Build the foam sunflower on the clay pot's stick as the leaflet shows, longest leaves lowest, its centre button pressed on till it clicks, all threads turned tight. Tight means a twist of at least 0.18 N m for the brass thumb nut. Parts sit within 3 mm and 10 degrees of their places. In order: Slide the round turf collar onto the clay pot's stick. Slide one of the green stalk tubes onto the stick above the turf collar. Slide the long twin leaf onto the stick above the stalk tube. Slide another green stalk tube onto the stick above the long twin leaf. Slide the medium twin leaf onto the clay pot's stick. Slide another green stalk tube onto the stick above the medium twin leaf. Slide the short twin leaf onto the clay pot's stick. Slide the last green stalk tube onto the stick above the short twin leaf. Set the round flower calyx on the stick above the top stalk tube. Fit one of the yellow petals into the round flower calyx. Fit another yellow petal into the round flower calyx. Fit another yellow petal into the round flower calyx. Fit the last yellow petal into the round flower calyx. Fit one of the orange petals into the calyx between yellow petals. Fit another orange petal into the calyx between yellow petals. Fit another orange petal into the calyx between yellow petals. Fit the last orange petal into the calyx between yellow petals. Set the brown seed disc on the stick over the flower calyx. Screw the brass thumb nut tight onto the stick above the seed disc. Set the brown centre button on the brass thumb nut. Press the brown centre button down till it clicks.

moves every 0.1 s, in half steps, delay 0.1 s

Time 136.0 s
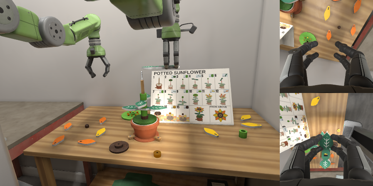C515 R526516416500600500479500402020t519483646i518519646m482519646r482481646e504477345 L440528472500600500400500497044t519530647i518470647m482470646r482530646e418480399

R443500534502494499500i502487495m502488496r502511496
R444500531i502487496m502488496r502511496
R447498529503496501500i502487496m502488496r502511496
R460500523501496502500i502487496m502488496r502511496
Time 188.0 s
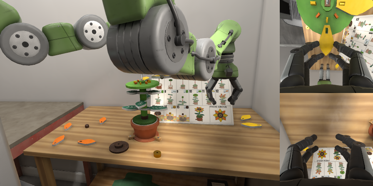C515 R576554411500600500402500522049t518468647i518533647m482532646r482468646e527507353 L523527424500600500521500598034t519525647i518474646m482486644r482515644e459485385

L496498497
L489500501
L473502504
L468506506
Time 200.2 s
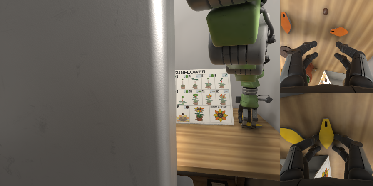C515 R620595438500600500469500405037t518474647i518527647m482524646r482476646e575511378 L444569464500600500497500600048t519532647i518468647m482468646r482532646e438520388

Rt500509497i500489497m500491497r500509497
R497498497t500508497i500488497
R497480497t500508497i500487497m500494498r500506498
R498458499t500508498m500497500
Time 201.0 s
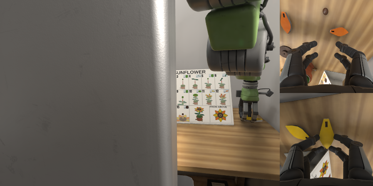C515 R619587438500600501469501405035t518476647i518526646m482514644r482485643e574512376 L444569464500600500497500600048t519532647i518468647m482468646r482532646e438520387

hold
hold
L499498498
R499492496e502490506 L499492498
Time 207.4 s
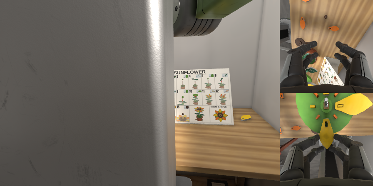C515 R492528408500600501597500477035t518476647i518526646m482514644r482485643e523483339 L444529464500600500497500600048t519532647i518468647m482468646r482532646e438480388

R501508498
R501504496
R503506495
R503506497500498500500
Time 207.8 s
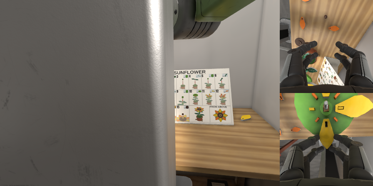C515 R492530409500600502597500476035t518476647i518526646m482514644r482485643e523484339 L444529464500600500497500600048t519532647i518468647m482468646r482532646e438479388

R504506499
R502504499500498500500
R502504499500498500500
hold
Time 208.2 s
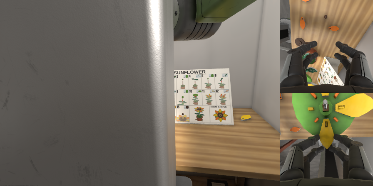C515 R492532409500600501597500477035t518476647i518526646m482514644r482485643e523485339 L444529464500600500497500600048t519532647i518468647m482468646r482532646e438479388

hold
hold
hold
hold
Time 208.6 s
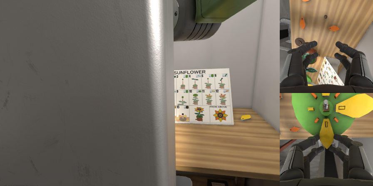C515 R492532409500600501597500478035t518476647i518526646m482514644r482485643e523485339 L444529464500600500497500600048t519532647i518468647m482468646r482532646e438479388

R503500497
hold
R503498497
hold
hold
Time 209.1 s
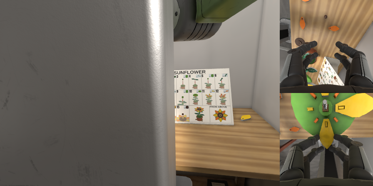C515 R493532409500600501597500478035t518476647i518526646m482514644r482485643e523485339 L444529464500600500497500600048t519532647i518468647m482468646r482532646e438479388

hold
Rt500506498i500491498
Rt500502499i500497499
Rt500499500i500501500m500501500r500499500
Rt500499500i500501500m500502500r500498500
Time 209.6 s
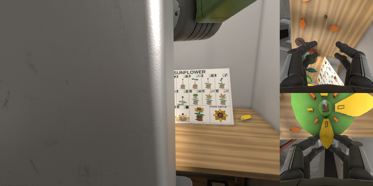C515 R493532409500600501597500478035t518476647i518527646m482514644r482485643e523485339 L444529464500600500497500600048t519532647i518468647m482468646r482532646e438479388

Rt500498500i500502500m500503500r500497500
Rt500498500i500502500m500503500r500497500
Rt500495500i500506500m500508501r500492501
R501496496t500491500i500509500m500516502r500485502
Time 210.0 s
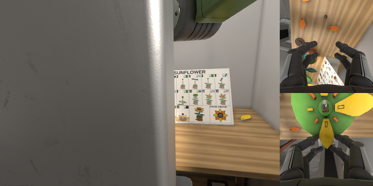C515 R493532409500600501597500478041t518473647i518529646m482517644r482482644e523485339 L444529464500600500497500600048t519532647i518468647m482468646r482532646e438479388

R500484492t500493500i500507500m500515502r500486502
R501466489i500502500m500511501r500489502
R511448495500510500500m500506501e500484506 Le501498502
R528442505498522501500e502484516
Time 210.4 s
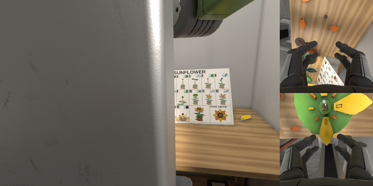C515 R493527408500600502597500477055t518465647i518536647m482532646r482467646e523483338 L444529464500600500497500600048t519532647i518468647m482468646r482532646e438479388

R552462517496540501500e507490519
R573488525494554502500r500499500e515498523 Le501498502
R585504528493564504500
R585504530493566504500
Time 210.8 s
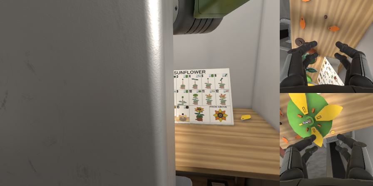C515 R504521412499600499586500449055t518465647i518536647m482535647r482466646e525481341 L444529464500600500497500600048t519532647i518468647m482468646r482532646e438479388

R587504528495566504500
R587504528497564503500e523496523
R585504528497566505500e525492522 Le501502504
R585504528497566505500e527490522
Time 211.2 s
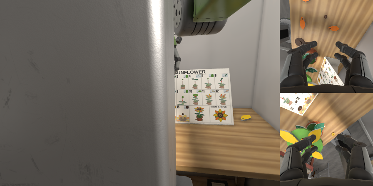C515 R522522419494600496553500415055t518465647i518536647m482535647r482465646e529482346 L444529464500600500497500600048t519532647i518468647m482468646r482532646e438479387

R586506526499566504500e529494521
R587502528499564504500e529496521
R585504528500564506500
R585504528502564506500
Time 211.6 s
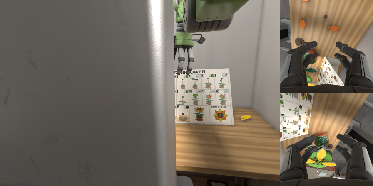C515 R539523425488599498509500400055t518465647i518536647m482535647r482465646e535480351 L444529464500600500497500600048t519532647i518468647m482468646r482532646e438479387

R584504527502566506500
R584502525504564505500
R584502525504564505500
R582504527503564503500
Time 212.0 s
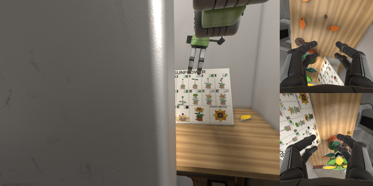C515 R556525431484599506463500407055t518465647i518536647m482535647r482465646e543483356 L444529464500600500497500600048t519532647i518468647m482468646r482532646e438479387

R580504526503564503500
R577502524505560503500
R568502523507554502500
R560502521507548502500
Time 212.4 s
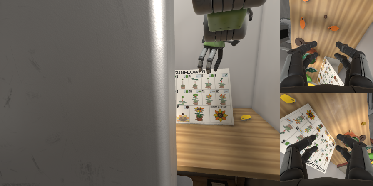C515 R573526437485598514427499432055t518465647i518536647m482535647r482465646e550486360 L444529464500600500497500600048t519532647i518468647m482468646r482532646e438479387

R557502517504548501500
R559500517504548501500
R566502521506554500500
R575504525506560500500
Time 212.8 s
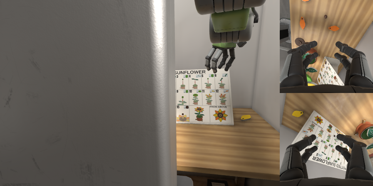C515 R585526442490597521408499460055t518465647i518536647m482535647r482465646e555487363 L444529464500600500497500600048t519532647i518468647m482468646r482532646e438479387

R580504528508564500500
R580502528508564500500
R578502526508564498500
R580502526508566498500
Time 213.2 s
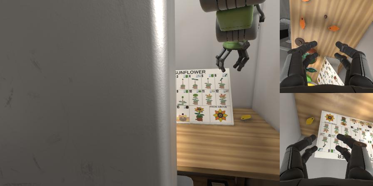C515 R602527448500596528400499504055t518465647i518536647m482535647r482465646e561486366 L444529464500600500497500600048t519532647i518468647m482468646r482532646e438479387

R578504528507566496500
R578502528507564496500
R576502527507562494500
R573502525507560494500
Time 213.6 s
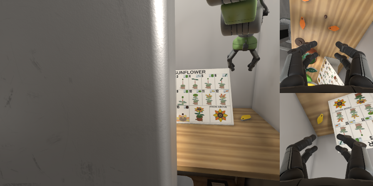C515 R619528454515595528412499548055t518465647i518536647m482535647r482465646e567482372 L444529464500600500497500600048t519532647i518468647m482468646r482532646e438479387

R563502524505552495500
R553500519505544495500
R542500515503536495500
R532500510503528495500
